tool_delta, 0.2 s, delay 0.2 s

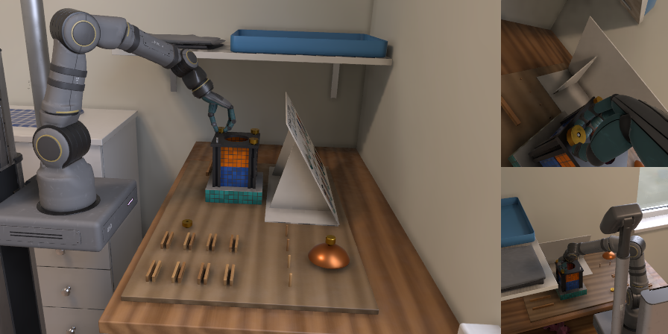R -75 349 1295, 0 100 0, 100 0 9, 14, tips 7 26 103, 21 54 105, 4 51 104. Base. Camera 1344, 1 34 94, 100 -3 0

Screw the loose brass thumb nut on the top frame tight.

R502500499500500491501t500499500i500501500m500501500 B500500500
